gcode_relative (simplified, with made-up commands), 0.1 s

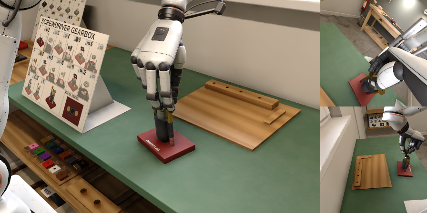R 511 -76 151, -2 -1 -100, -95 -30 2, 15, tips 21 48 177, 34 84 178, 9 85 179, -15 61 79, -31 59 72. Base. Camera -20 -633 566, 58 65 -49, 71 -70 -8

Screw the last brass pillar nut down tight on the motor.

G91 G1 X0.3 Y-0.3 Z-0.2 A0.0 B0.0 C0.0 S0.2
